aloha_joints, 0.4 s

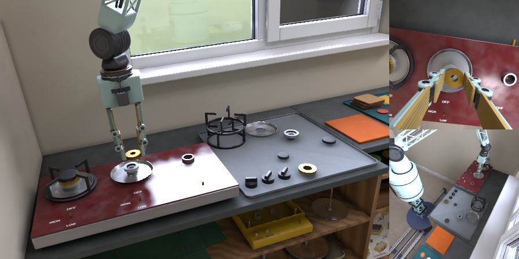R joints 40 61 89 -1 30 51, 680 -554 907, -2 1 -100, -100 1 2, 46. Torso joints 333. Base. Camera 749 416 1409, -25 -87 -43, -95 31 -7
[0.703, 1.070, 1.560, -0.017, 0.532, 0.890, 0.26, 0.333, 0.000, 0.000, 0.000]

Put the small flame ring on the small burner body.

[0.698, 1.097, 1.543, 0.007, 0.503, 0.875, 0.23, 0.333, 0.000, 0.000, 0.000]
